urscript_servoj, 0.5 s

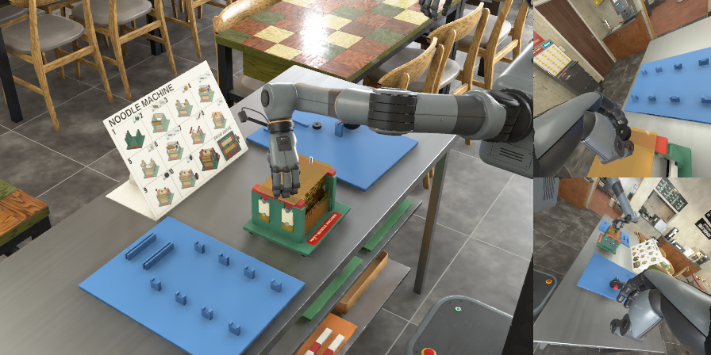R joints 122 110 -104 106 139 -80 -51, 468 -358 344, 0 -1 -100, 33 94 -1, 31, tips 17 23 123, 26 70 125, 6 70 125, -15 70 121. L joints 96 84 -109 100 96 -104 166, 495 475 165, 1 1 -100, 74 -68 0, 27, tips 17 -25 123, 26 -69 124, 6 -69 124, -14 -66 121. Torso joints 641. Base. Camera -263 1582 1172, 47 -66 -59, -81 -58 0
servoj([2.1283, 1.9148, -1.8131, 1.8476, 2.4283, -1.3930, -0.8947]) # right
rq_move(174) # right
set_thumb([0.017, 0.023, 0.123]) # right
set_index([0.026, 0.070, 0.125]) # right
set_middle([0.006, 0.070, 0.125]) # right
set_ring([-0.015, 0.070, 0.121]) # right
servoj([1.6821, 1.4728, -1.8964, 1.7397, 1.6679, -1.8148, 2.8943]) # left
rq_move(183) # left
set_thumb([0.017, -0.025, 0.123]) # left
set_index([0.026, -0.069, 0.124]) # left
set_middle([0.006, -0.069, 0.124]) # left
set_ring([-0.014, -0.066, 0.121]) # left
set_torso([0.641])
set_base([0.000, 0.000, 0.0000])

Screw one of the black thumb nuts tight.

servoj([2.1288, 1.9152, -1.8126, 1.8490, 2.4281, -1.3932, -0.8932]) # right
set_index([0.026, 0.071, 0.124]) # right
servoj([1.6601, 1.6901, -1.9160, 2.0671, 1.2212, -1.6050, 2.3693]) # left
rq_move(239) # left
set_thumb([0.019, -0.048, 0.116]) # left
set_index([0.025, -0.055, 0.121]) # left
set_middle([0.006, -0.061, 0.122]) # left
set_ring([-0.014, -0.063, 0.121]) # left
set_base([0.000, 0.000, -0.0004])
